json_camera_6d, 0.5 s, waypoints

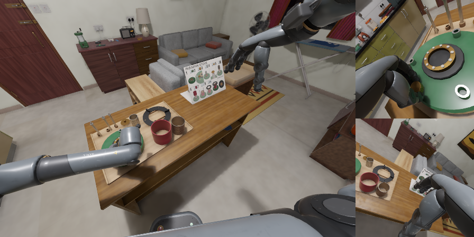R 195 -125 357, 0 68 73, -36 -68 63, 96, tips 17 -13 122, 29 106 123, 6 107 125, -18 107 121. L -282 194 606, 1 69 73, 100 0 -1, 23, tips 17 -26 124, 25 -65 125, 6 -64 125, -13 -40 66. Camera 660, 0 -68 -73
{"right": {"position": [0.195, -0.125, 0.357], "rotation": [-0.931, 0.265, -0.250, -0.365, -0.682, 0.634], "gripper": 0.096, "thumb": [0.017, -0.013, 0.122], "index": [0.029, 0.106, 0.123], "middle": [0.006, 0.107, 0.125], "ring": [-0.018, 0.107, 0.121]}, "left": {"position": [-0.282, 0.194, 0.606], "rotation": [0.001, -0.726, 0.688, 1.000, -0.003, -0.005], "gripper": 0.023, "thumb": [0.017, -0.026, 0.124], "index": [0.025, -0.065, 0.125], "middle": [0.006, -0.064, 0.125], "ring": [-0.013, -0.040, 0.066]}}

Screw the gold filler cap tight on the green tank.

{"right": {"position": [0.195, -0.125, 0.357], "rotation": [-0.931, 0.265, -0.250, -0.364, -0.682, 0.634], "gripper": 0.096, "thumb": [0.017, -0.013, 0.122], "index": [0.029, 0.106, 0.124], "middle": [0.006, 0.107, 0.125], "ring": [-0.018, 0.107, 0.121]}, "left": {"position": [-0.281, 0.193, 0.606], "rotation": [0.784, -0.455, 0.423, 0.621, 0.568, -0.540], "gripper": 0.007, "thumb": [0.019, -0.042, 0.120], "index": [0.024, -0.055, 0.122], "middle": [0.006, -0.057, 0.121], "ring": [-0.013, -0.040, 0.060]}}
